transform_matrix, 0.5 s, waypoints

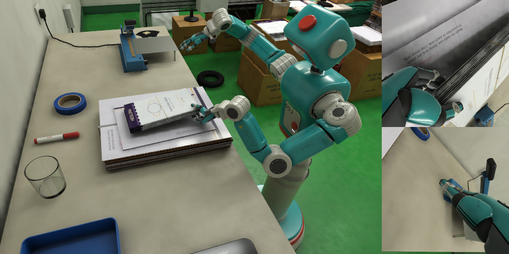R 347 -352 155, 8 -4 -100, 86 -50 9, 24, tips 45 58 57, 21 88 71, 3 95 73, -14 90 70, -31 75 62. L 440 -73 102, 55 -83 5, -12 -2 99, 18, tips 10 -18 82, 15 -46 83, 3 -45 83, -8 -43 79, -18 -40 72. Camera 654 556 625, -24 -70 -67, -96 29 4
right matrix: 0.497 0.864 0.078 0.347 0.868 -0.495 -0.040 -0.352 0.004 0.088 -0.996 0.155; gripper: 0.024; thumb: 0.045 0.058 0.057; index: 0.021 0.088 0.071; middle: 0.003 0.095 0.073; ring: -0.014 0.090 0.070; little: -0.031 0.075 0.062
left matrix: 0.823 -0.122 0.554 0.440 0.556 -0.020 -0.831 -0.073 0.112 0.992 0.052 0.102; gripper: 0.018; thumb: 0.010 -0.018 0.082; index: 0.015 -0.046 0.083; middle: 0.003 -0.045 0.083; ring: -0.008 -0.043 0.079; little: -0.018 -0.040 0.072

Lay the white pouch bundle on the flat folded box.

right matrix: 0.497 0.864 0.077 0.347 0.868 -0.495 -0.040 -0.352 0.004 0.087 -0.996 0.155; thumb: 0.046 0.058 0.057; index: 0.022 0.090 0.069; middle: 0.003 0.095 0.074; ring: -0.014 0.090 0.071; little: -0.031 0.076 0.061
left matrix: 0.835 0.064 0.547 0.442 0.551 -0.108 -0.827 -0.076 0.006 0.992 -0.126 0.097; gripper: 0.003; thumb: 0.008 -0.039 0.074; index: 0.014 -0.033 0.080; middle: 0.004 -0.040 0.081; ring: -0.007 -0.038 0.078
